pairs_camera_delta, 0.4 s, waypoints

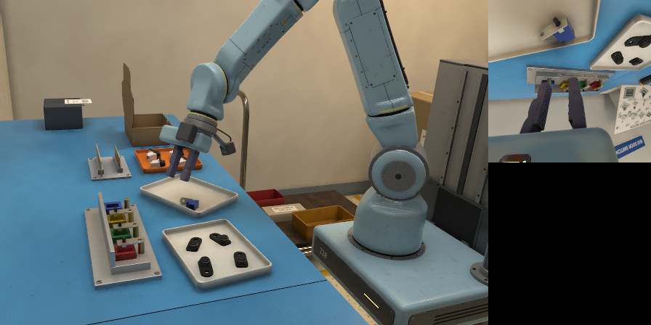R -119 23 916, -31 94 -12, 82 20 -53, 26. Camera 419, 5 -94 -34

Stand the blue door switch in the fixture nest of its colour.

position x=+34 y=+12 z=+39 rotation rx=-2.5 ry=-16.3 rz=-2.1
